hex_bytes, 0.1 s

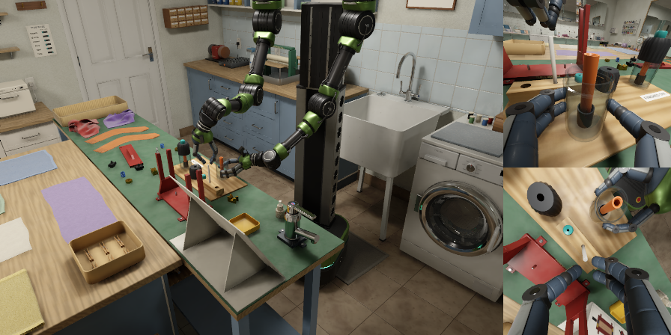R -219 709 1388, 9 100 0, 99 -9 8, 14, tips 0 -16 145, 12 15 147, -12 15 147. L -167 811 1483, -94 21 -27, -28 0 96, 52, tips 0 34 145, 12 -35 146, -12 -36 146. Camera 1722, -2 48 88, 100 4 0

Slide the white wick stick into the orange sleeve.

8037F0848800800800ED680084E7F48007CD7F48007C07F4800800800800800800B3E800800800800800800800800800
